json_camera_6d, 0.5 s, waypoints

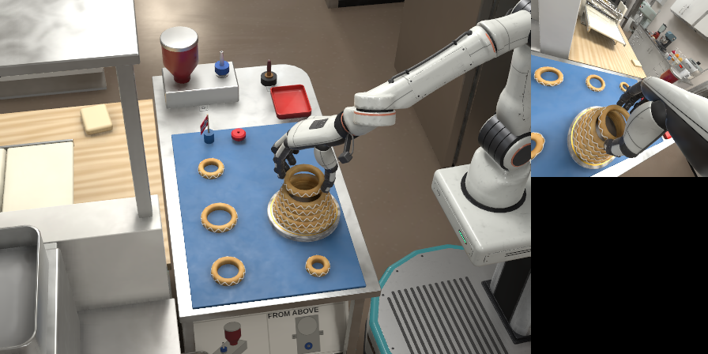R 92 2 1866, -4 69 72, -89 -34 29, 88, tips 21 12 176, 30 121 178, 6 122 178, -18 116 173, -39 119 155. Base. Camera 2384, 1 -70 -71
{"arm": {"position": [0.092, 0.002, 1.866], "rotation": [-0.445, 0.635, -0.632, -0.895, -0.344, 0.285], "gripper": 0.088, "thumb": [0.021, 0.012, 0.176], "index": [0.030, 0.121, 0.178], "middle": [0.006, 0.122, 0.178], "ring": [-0.018, 0.116, 0.173], "little": [-0.039, 0.119, 0.155]}, "base": [0.000, 0.000, 0.000]}

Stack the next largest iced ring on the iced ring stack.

{"arm": {"position": [0.094, 0.017, 1.870], "rotation": [-0.442, 0.631, -0.637, -0.897, -0.334, 0.291], "gripper": 0.086, "thumb": [0.021, 0.011, 0.176], "index": [0.030, 0.122, 0.178], "middle": [0.006, 0.123, 0.178], "ring": [-0.018, 0.117, 0.173], "little": [-0.039, 0.119, 0.155]}, "base": [0.000, 0.000, 0.000]}
